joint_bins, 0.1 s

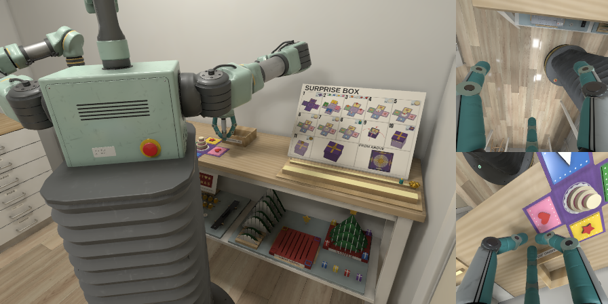R joints 104 56 -115 126 114 -88 100, 396 -264 899, 1 0 -100, 100 -9 1, 15, tips 0 -16 145, 13 7 144, -14 8 145. L joints 103 53 -84 112 -122 128 -74, 438 266 1056, 0 0 -100, 0 -100 0, 142, tips 0 82 147, 71 -41 147, -71 -41 147. Torso joints 345. Base. Camera -653 -199 1342, 89 -6 -44, -9 -99 -4

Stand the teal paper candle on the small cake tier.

130 144 126 133 128 123 120 42 128 128 128 128 128 128 128 128 128 128 128 128 128 128 128 128 255 128 128 128 128 128 128 128 128 128 128 128 128 128
